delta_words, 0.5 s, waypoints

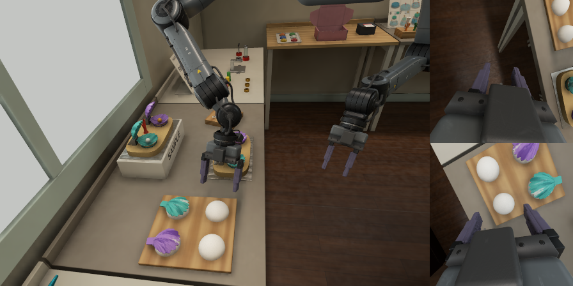R -30 566 551, -18 89 -41, -92 -1 39, 94. L 316 551 569, -36 81 -46, -85 -9 52, 49. Base. Camera 690, -5 60 80, 100 8 0

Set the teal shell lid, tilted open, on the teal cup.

R left 94 down 26 near 1 tipnear 4 cw 33 tipleft 5 L right 0 B500500500
